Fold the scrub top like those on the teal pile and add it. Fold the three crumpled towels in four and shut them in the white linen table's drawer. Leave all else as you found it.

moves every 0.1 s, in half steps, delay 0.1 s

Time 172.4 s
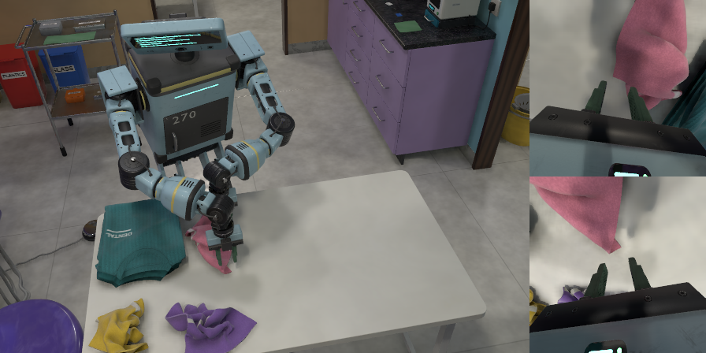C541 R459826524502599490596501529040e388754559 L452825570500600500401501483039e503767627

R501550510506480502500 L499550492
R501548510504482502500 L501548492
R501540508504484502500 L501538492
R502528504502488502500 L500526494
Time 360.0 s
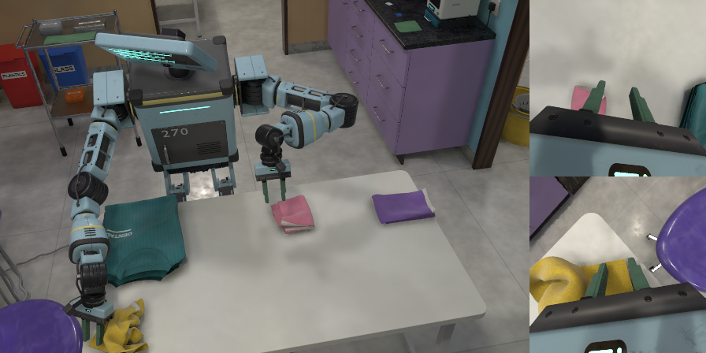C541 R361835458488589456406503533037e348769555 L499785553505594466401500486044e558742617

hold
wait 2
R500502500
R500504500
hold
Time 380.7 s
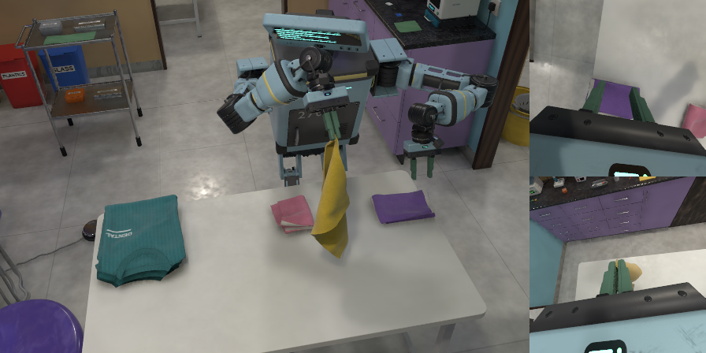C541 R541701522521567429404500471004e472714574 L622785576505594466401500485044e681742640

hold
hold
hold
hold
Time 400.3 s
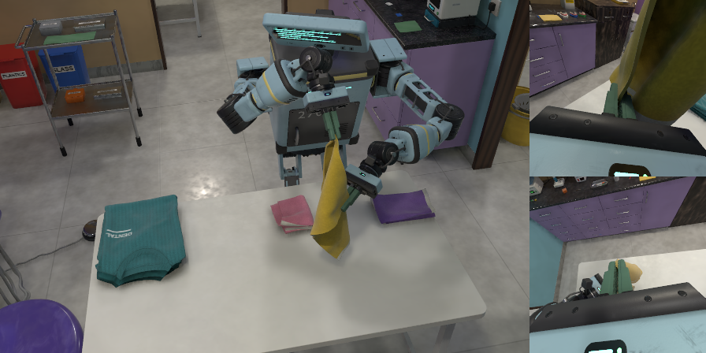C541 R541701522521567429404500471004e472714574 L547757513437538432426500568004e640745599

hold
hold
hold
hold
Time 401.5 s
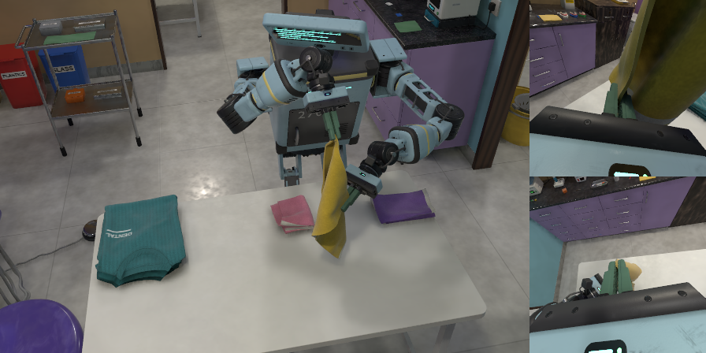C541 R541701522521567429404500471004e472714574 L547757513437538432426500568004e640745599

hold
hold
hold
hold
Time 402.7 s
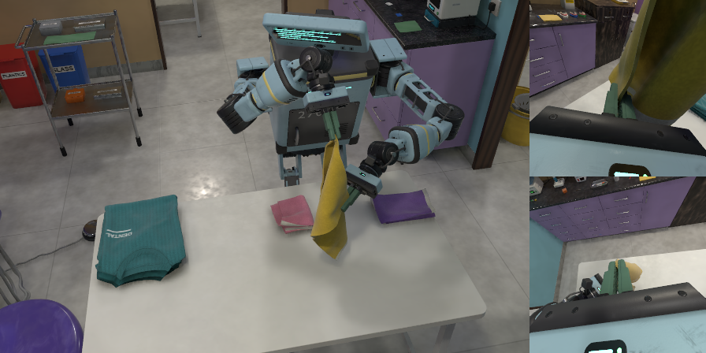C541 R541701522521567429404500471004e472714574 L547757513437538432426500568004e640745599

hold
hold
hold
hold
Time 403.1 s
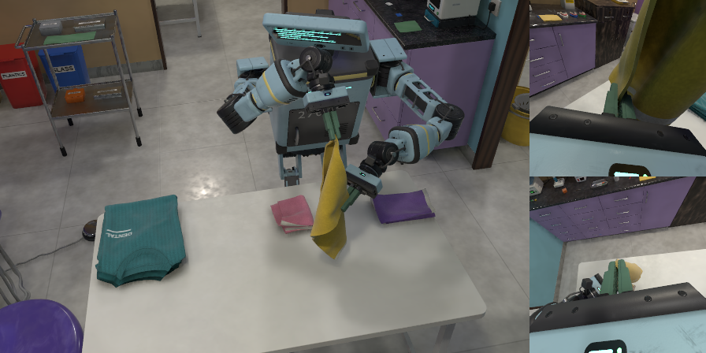C541 R541701522521567429404500471004e472714574 L547757513437538432426500568004e640745599

hold
hold
hold
hold
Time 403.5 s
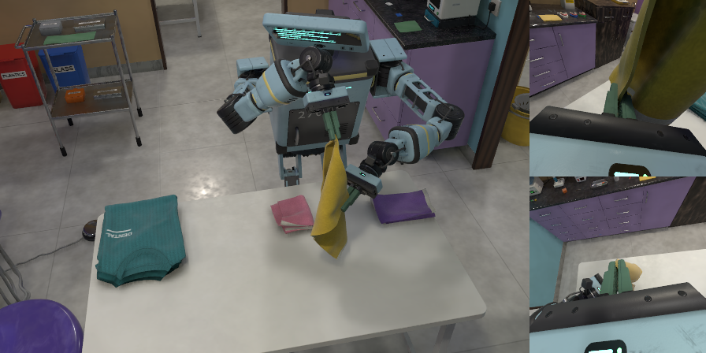C541 R541701522521567429404500471004e472714574 L547757513437538432426500568004e640745599

hold
hold
hold
hold
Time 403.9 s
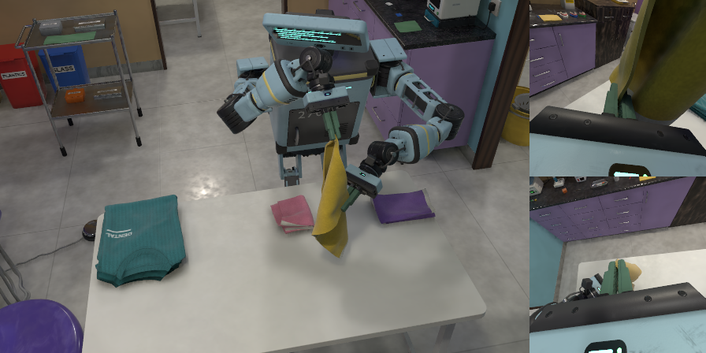C541 R541701522521567429404500471004e472714574 L547757513437538432426500568004e640745599

hold
R498500502500494500500 L510494505500502494500
R494500504500486502500 L519488512503504488500
R492500503500478504500 L528478520505508482500
R490502505500474504500 L534474525508510477500e521440510
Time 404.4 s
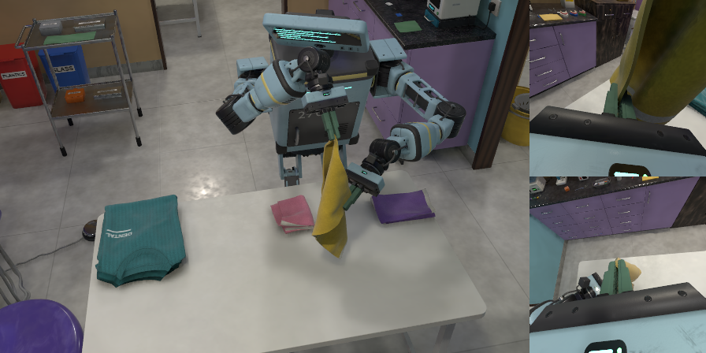C541 R541701523524567430406499467004e470714574 L549756514438541433427502568004e642742600

R487502507498472504500 L540470525508510473500
R489502507498470504500 L538470527508510473500
R491504509500470504500 L540472529508510475500
R495506514500470504500 L542472531508510475500
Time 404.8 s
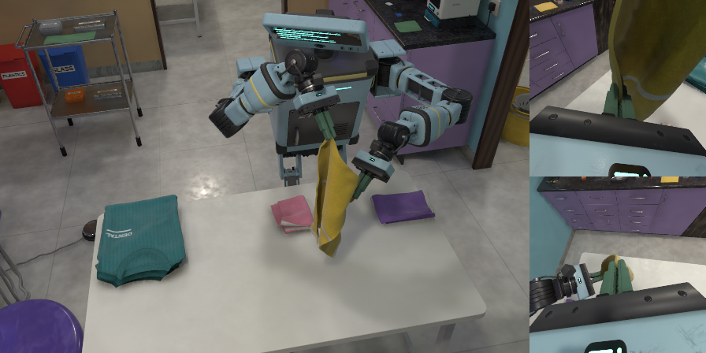C541 R538701524535567435414495449004e465718574 L556750520442555440433511574004e646731602

R495506516500472504500 L544472532508510473500
R497508518500472506500 L541472533508510473500
R497508518500470506500 L542470531508510475500
R497508518500470504500 L542470531508510475500
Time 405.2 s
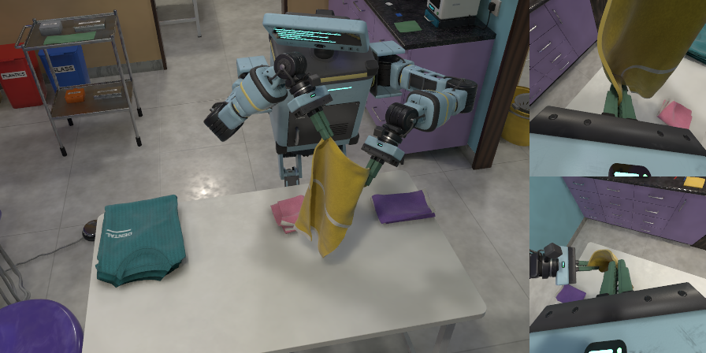C541 R537703527545568442425493434004e461721575 L564745526449567447441517579004e649723605

R498512522500470504500 L539470535508510473500e505454516
R498516526500472504500 L535472539508510473500e503456516
R500518530500472504500 L533470543506510472500
R502518530500470506500 L531468543506508474500
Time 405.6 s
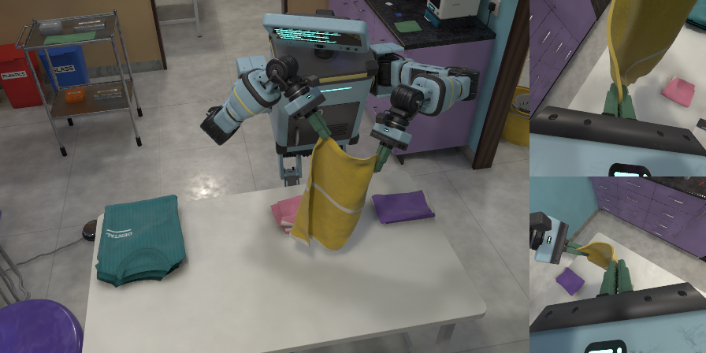C541 R536706532555570454444490418004e457724575 L573738535461581455452523584004e650714608

R502520530500470506500 L533470543508508475500
R500520530500470504500 L533470543508510473500
R499522532500470504500 L529470540508510473500
R501528534500472504500 L525472540508510473500
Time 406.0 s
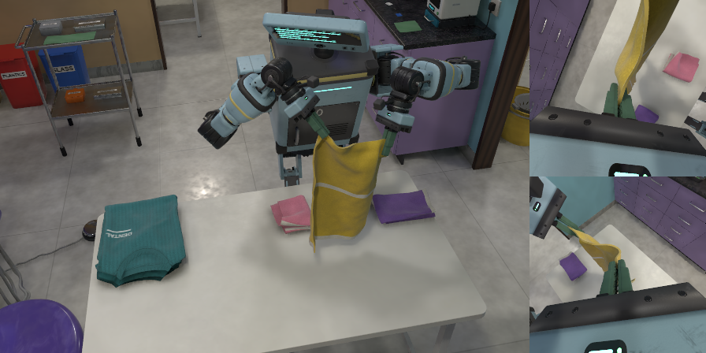C541 R536709538561571466463487408004e455728575 L580731545475589462462527589004e650707611

R503532536498472504500 L523478540508510475500
R505538537500470506500 L519484540508510475500
R505540537500470506500 L517484539508510473500
R503538534500472504500 L517484537508508475500
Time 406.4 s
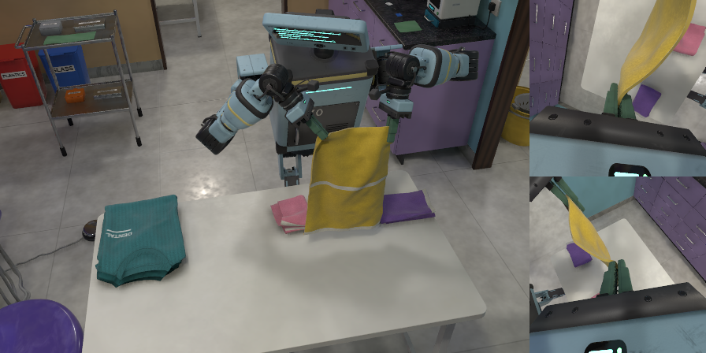C541 R537716546565573478484485402004e453734575 L585726554490595469474528593004e648701613

R502530528500476504500 L514488531506506478500e489476509
R502522522500482504500e494510502 L510492521505506484500e491480509
R503512512 L507494511
R502502504 L502496504
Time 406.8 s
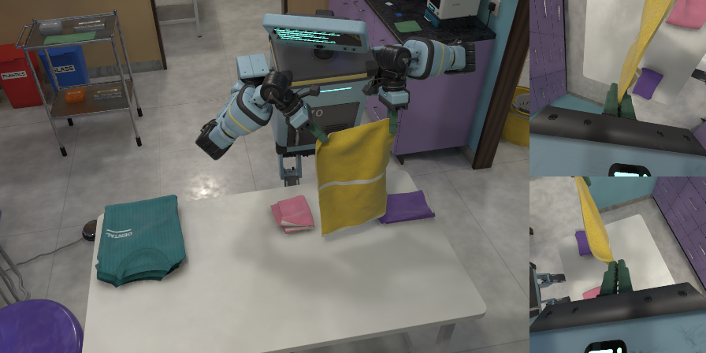C541 R537723552565575489502484401004e452739575 L587724560503597474483526595004e646696615

hold
hold
hold
hold
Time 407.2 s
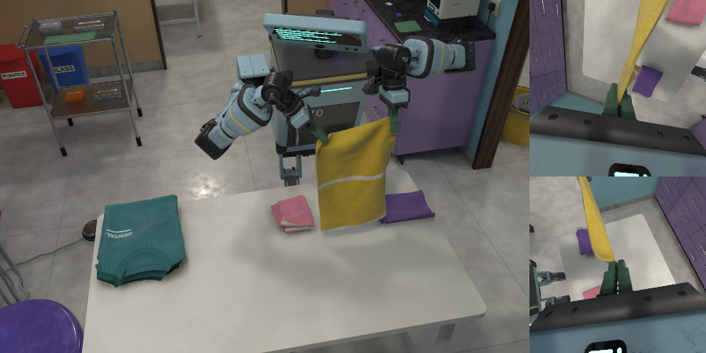C541 R537724553565575489502484401004e451739575 L588723561504597475484526595004e646696615

hold
hold
hold
hold
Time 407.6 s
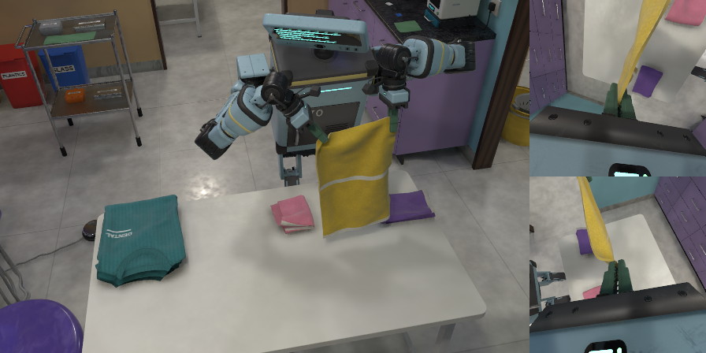C541 R537724553565575489502484401004e451739575 L588723561504597475484526595004e646696615

hold
hold
hold
hold
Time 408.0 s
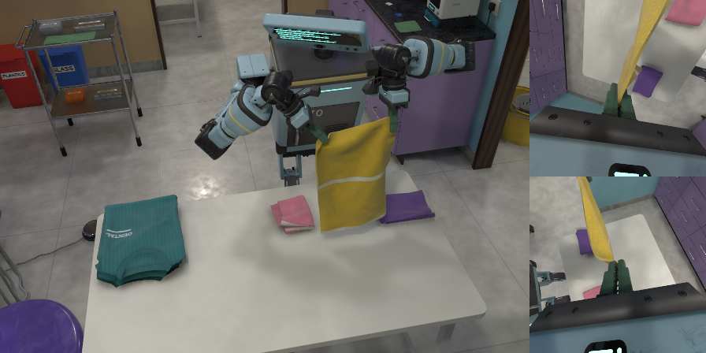C541 R537724553565575489502484401004e451739575 L588723561504597475484526595004e646696615

hold
hold
hold
hold
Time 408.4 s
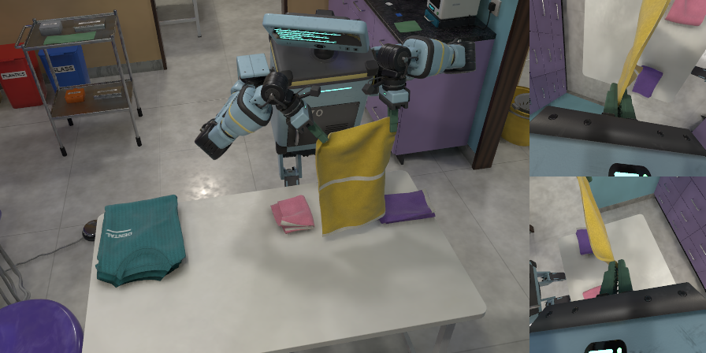C541 R537724553565575489502484401004e451739575 L588724561504597475484526595004e646696615

hold
hold
hold
hold
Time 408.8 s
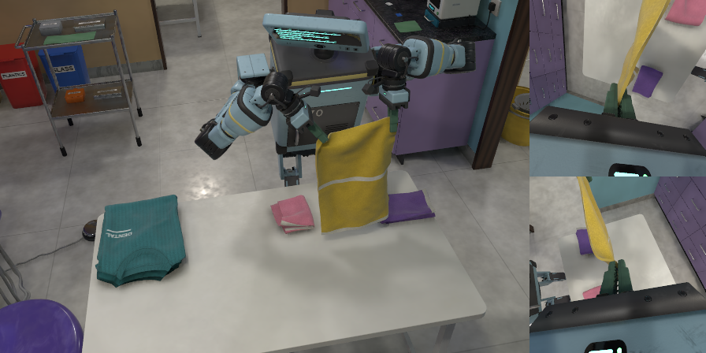C541 R537724553565575489502484401004e451739575 L588723561504597475484526595004e646696615

hold
hold
hold
hold
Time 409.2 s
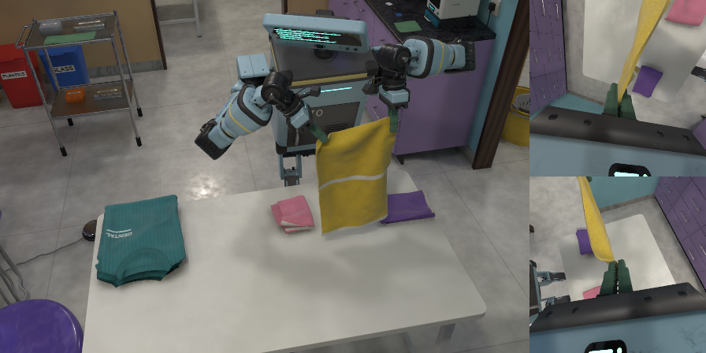C541 R537724553565575489502484401004e451739575 L588723561504597475484526595004e646696615

hold
hold
hold
hold
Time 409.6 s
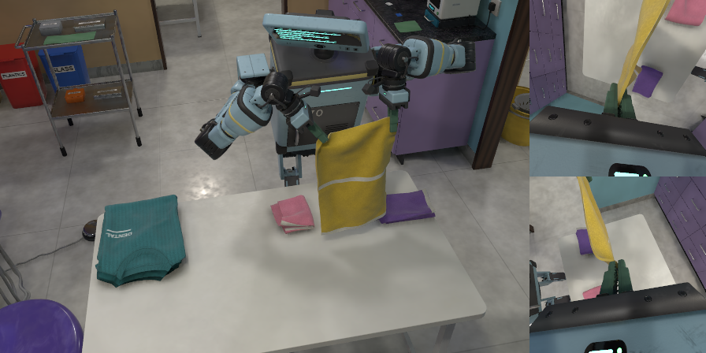C541 R537724553565575489502484401004e451739575 L588723561504597475484526595004e646696615

hold
hold
hold
hold
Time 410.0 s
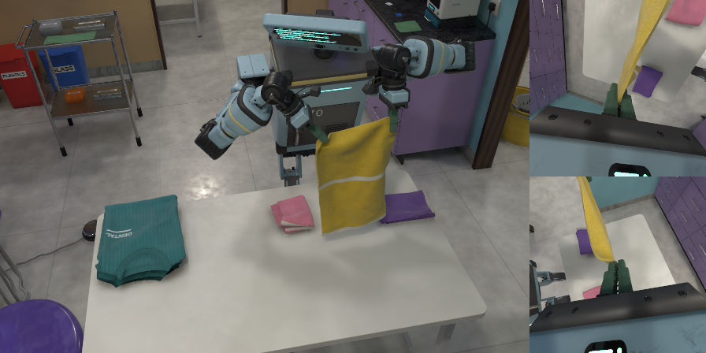C541 R537724553565575489502484401004e451739575 L588723561504597475484526595004e646696615

hold
hold
hold
hold
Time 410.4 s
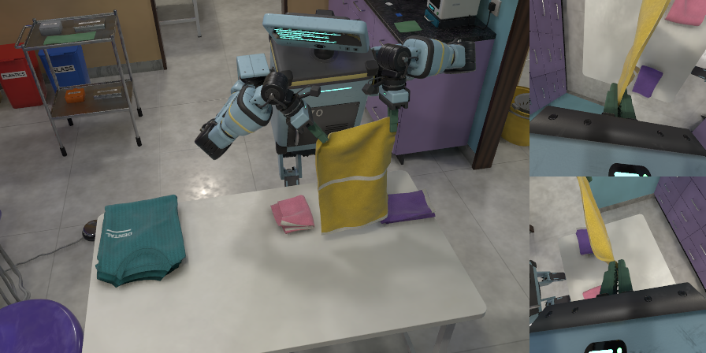C541 R537724553565575489502484401004e451739575 L588723561504597475484526595004e646696615

hold
hold
hold
hold
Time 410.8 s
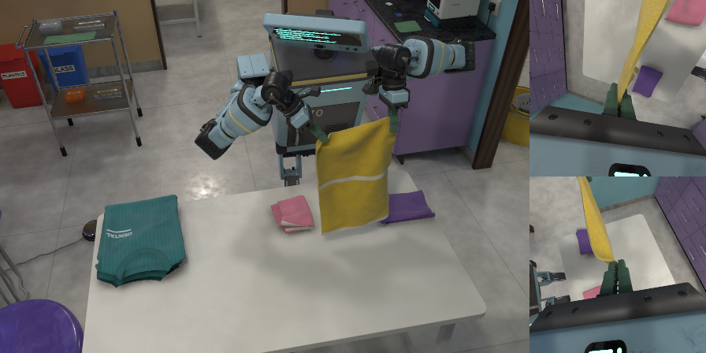C541 R537724553565575489502484401004e451739575 L588723561504597475484526595004e646696615

hold
hold
hold
hold
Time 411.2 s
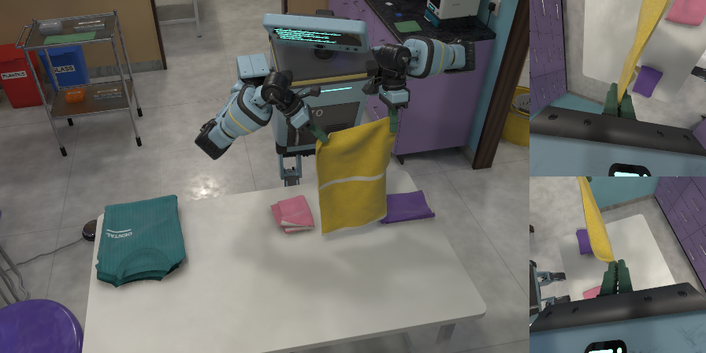C541 R537724553565575489502484401004e451739575 L588723561504597475484526595004e646696615

hold
hold
hold
R500502500 L500502500
R498510504 L502510502
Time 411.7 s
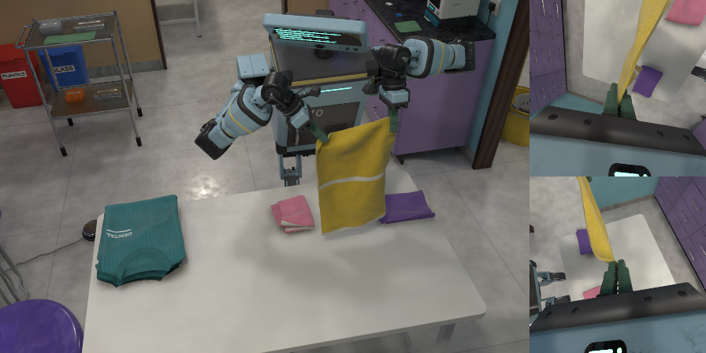C541 R537724553565575489502484401004e451739575 L588724561504597475484526595004e646696615

R498524506500498502500 L502524506
R495538508500498504500 L501538510502500500500
R495548510500500506500 L503548510
R496550498 L504548498502502500500
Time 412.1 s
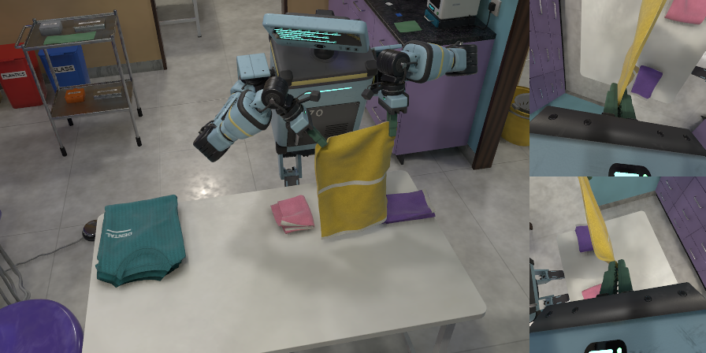C541 R536730554564576489503484401004e450742576 L588730562504597475484525595004e647698615

R499548482 L505546484
R502546470 L504544472
R505544464 L505542464
R505540462498500502500 L505540462e495514488
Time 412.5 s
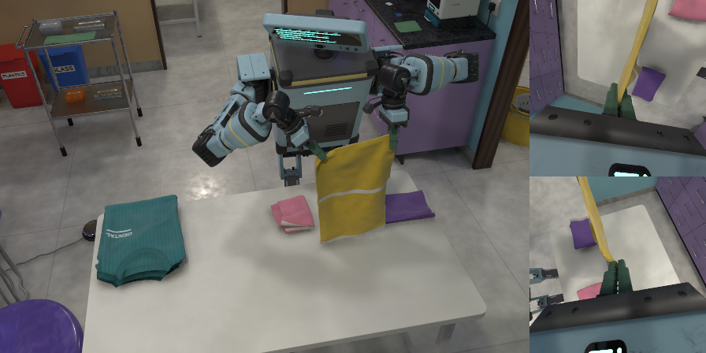C541 R537740550563577489503484401004e448748577 L589740558504597476484524596004e649704613

R505538460496502502500 L505538460496500500500
R505536460496502500500 L505536460
R505540460496502500500 L505538460496500500500
R505536458496502500500 L507536458494500500500
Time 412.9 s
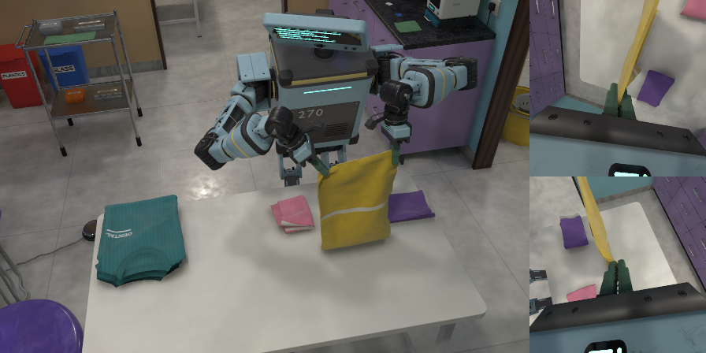C541 R538747542563577487502482402004e449752578 L590747551504597475484526595004e648707610

R505536458496502500500 L507536458494500500500
R505538458496504500500 L505536458494500500500
R505538458496504500500 L505536458
R505536458496502500500 L505536458496502498500
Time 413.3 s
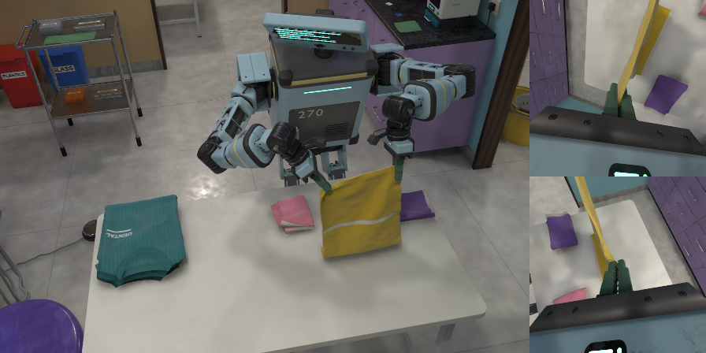C541 R540756532563576484500479402004e451755578 L592756541505596471484530594004e647712607

R506536456496502500500 L505536458494502498500
R505534458496504500500 L505536458494500500500e489514489
R505534458496504500500 L506534456494500500500
R505536458494502500500 L506534456494500500500
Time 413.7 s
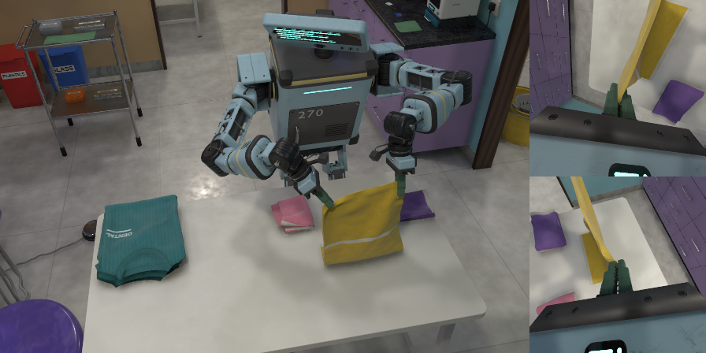C541 R541763523563576481497477403004e454758577 L594763532506595468485533593004e644716604

R506536456494502500500 L505536458
R506536456496504500500 L505536458496500500500
R506534456496504500500 L508536456494500500500
R505534458 L506534456494500500500
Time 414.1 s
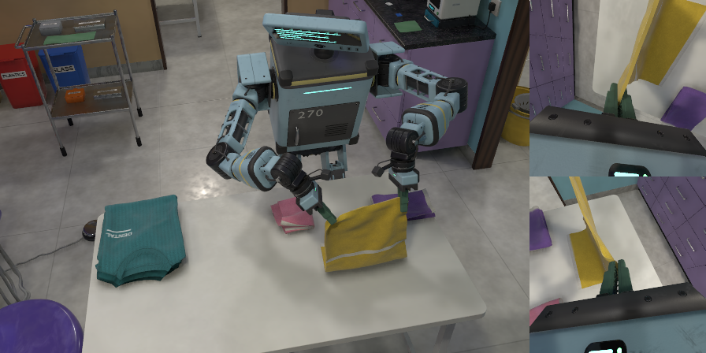C541 R542770515563575478496475403004e458761577 L595770524506594466485535593004e641721601

R503534458496504500500 L505534458494500500500
R506534456494504500500 L506532456492500499500
R506534456494504500500 L506534456492500499500
R506534456494504500500 L508534456494500500500
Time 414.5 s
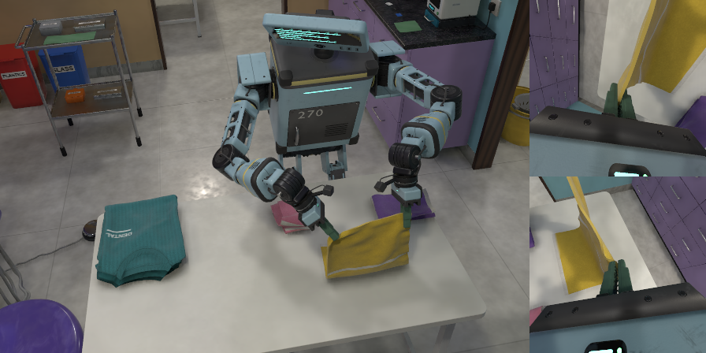C541 R544778504563574474493472404004e463762576 L596778513506592461485539591004e637727598

R506534456494504500500 L506534456494500500500
R506532454494504500500 L506530454492500499500e469518487
R506530452494504500500 L506530454492500497500
R506526452494504500500 L506528452494502500500
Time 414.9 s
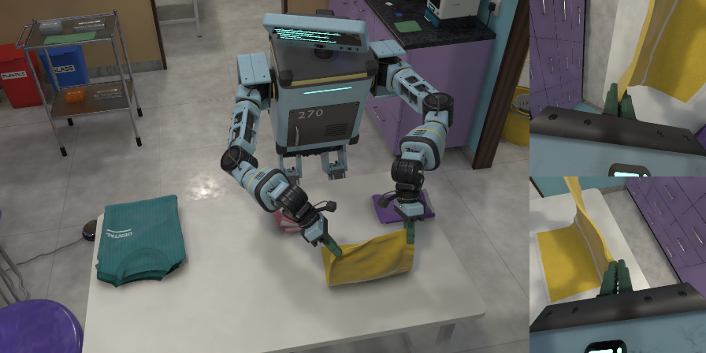C541 R546786495562572470491469405004e469763575 L598785503507590457485543589004e631732595

R506524452494504500500 L506526452494502500500
R505518460 L505518460494500500500
R504514472498502502500 L504512472
R501506486498502502500 L503508486
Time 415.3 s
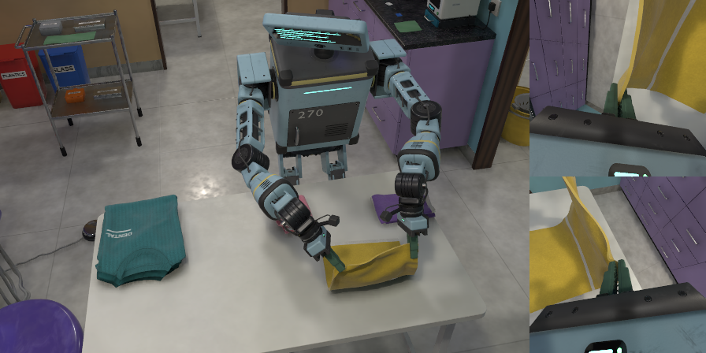C541 R547791486562571467489466407004e479760573 L600790494507589454486546588004e621737592

hold
hold
hold
L500498498498500500500
hold
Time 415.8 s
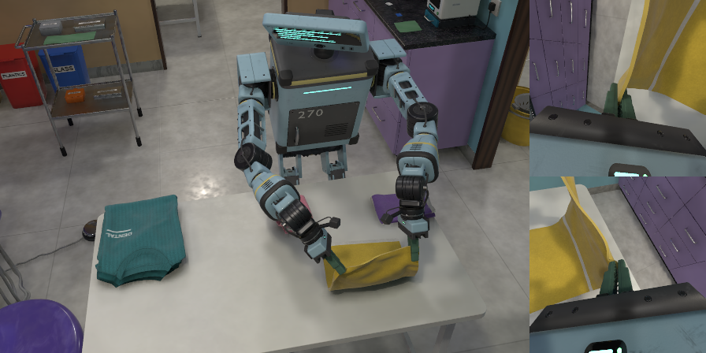C541 R547791485561571466488465407004e481759573 L600791493507589454486547587004e618738592

L500500500
hold
hold
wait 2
R501498510498502500500 L501498508
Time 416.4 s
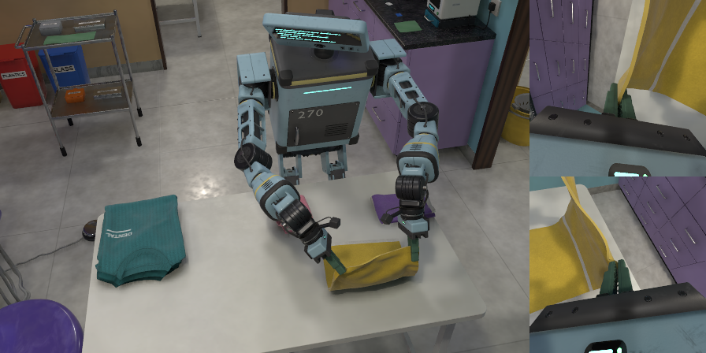C541 R547791485561571466488465407004e481759573 L600791493507588453486547587004e619738592

R502498522498502502500 L505498518498502500500
R503498538498500504500e455520508 L508496531496504500500
R504496548496500506500e447518508 L509494541494504500500
R504496552496500506500e451520512 L508494545494506500500
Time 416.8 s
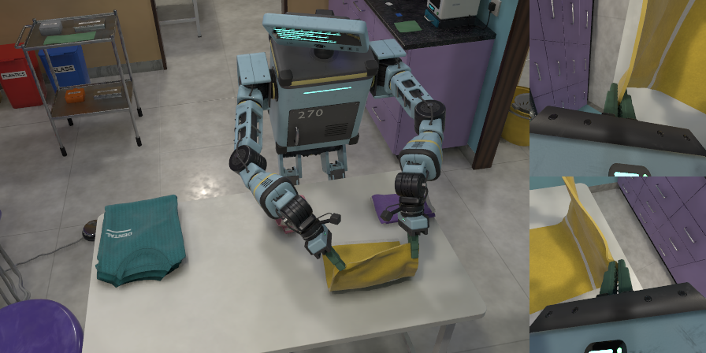C541 R548791489560572464488464407004e475763574 L600791497507587452487549586004e626737594

R504498554498498506500 L508498545496506500500
R506500553495498508500 L506500545496504500500e552482522
R504508552493496509500 L506508547494504500500
R504512552493496509500 L504510546494504500500
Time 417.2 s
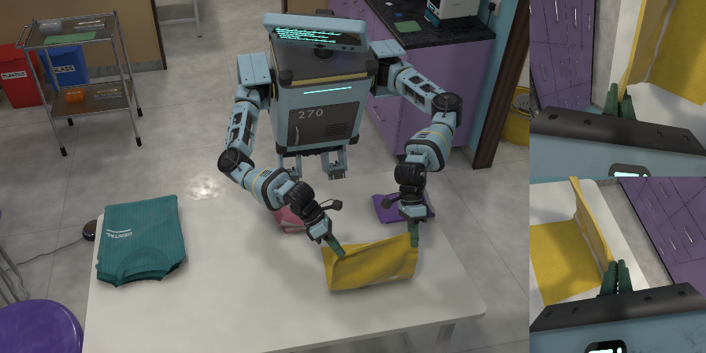C541 R548790499557573462490461409004e466766577 L602790505506586449490552585004e640733599

R504510550493494509500 L504510546494504500500
R504514552493494509500 L504512546494502500500
R502512550491494509500 L504514546494502500500
R504516550491494509500 L502516544494504500500
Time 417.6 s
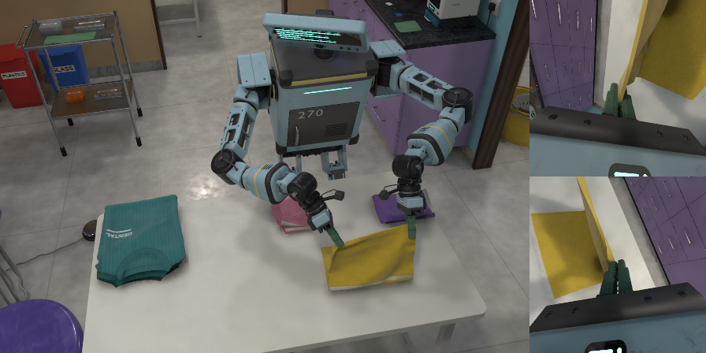C541 R549793512553575460496455411004e460770579 L603792517505583444492556582004e649733604

R504520548491494511500 L503522542494504500500
R504526545489492511500 L503526540492502499500
R503532542489492511500 L503530536492502501500e525510518
R503534540489492511500 L503532536494504502500
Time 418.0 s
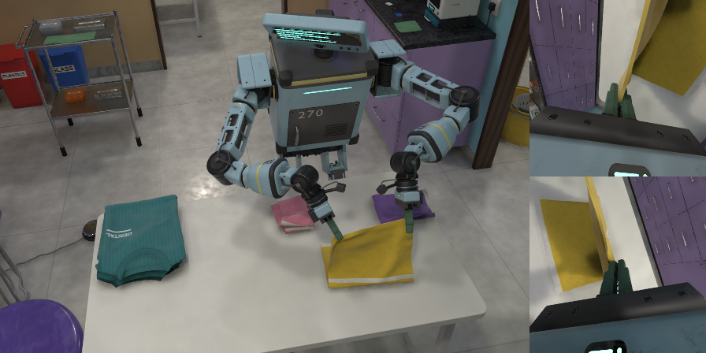C541 R549797522549575456504448415004e456773582 L603797526504580440494561579004e656735609

R503532540487490511500 L503532536494504500500
R503532540487490511500 L503534536494502500500
R503536540489492511500 L503534534492502499500
R501538536489490509500 L501538532492502499500
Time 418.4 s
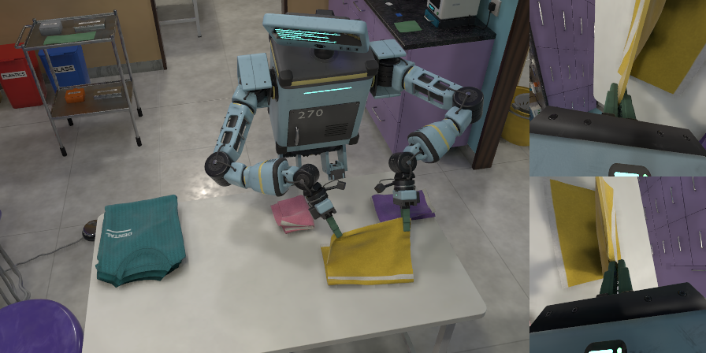C541 R550804531546575452514441420004e453777585 L603804534503577436496564577004e660739612

R499544532489488509500 L500542530494502500500
R500544530489486509500 L500544528494502500500
R500542530489488509500 L500544526
R498536524491490507500 L500536522496500502500
